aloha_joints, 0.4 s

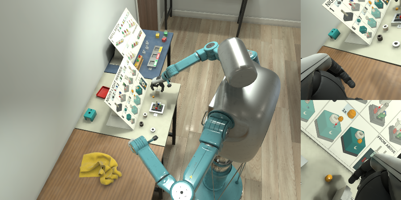R joints 67 33 -92 78 40 -43 54, 570 -166 46, -1 0 -100, 98 22 0, 30, tips 15 16 124, 15 79 126, 6 44 74. L joints -6 76 7 119 77 -67 14, 371 375 196, -21 -9 -97, -95 26 19, 14, tips 15 -27 125, 15 -67 125, 6 -43 74. Torso joints 415. Base. Camera -59 880 1419, 35 -53 -77, -87 -50 -6
[-0.113, 1.319, 0.120, 2.082, 1.352, -1.169, 0.252, 0.14, 0.015, -0.027, 0.125, 0.015, -0.067, 0.125, 0.006, -0.043, 0.074, 1.166, 0.575, -1.598, 1.360, 0.699, -0.756, 0.939, 0.32, 0.015, 0.016, 0.124, 0.015, 0.079, 0.126, 0.006, 0.044, 0.074, 0.415, 0.000, 0.000, 0.000]

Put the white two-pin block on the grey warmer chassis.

[-0.113, 1.319, 0.120, 2.082, 1.353, -1.169, 0.251, 0.14, 0.015, -0.026, 0.125, 0.015, -0.067, 0.125, 0.006, -0.043, 0.074, 1.151, 0.565, -1.598, 1.338, 0.687, -0.739, 0.941, 0.32, 0.015, 0.016, 0.124, 0.015, 0.079, 0.126, 0.006, 0.044, 0.074, 0.415, 0.000, 0.000, 0.000]
